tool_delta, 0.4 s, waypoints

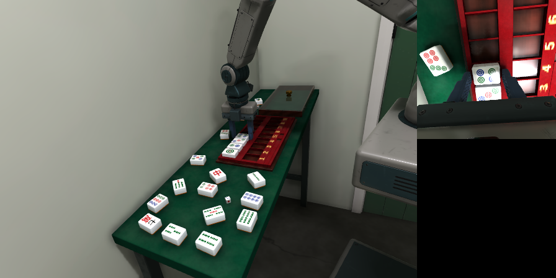R 66 387 785, 3 100 7, 88 0 -47, 53. Camera 421, -6 44 90, 99 14 0

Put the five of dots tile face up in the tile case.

R496497467500500499518
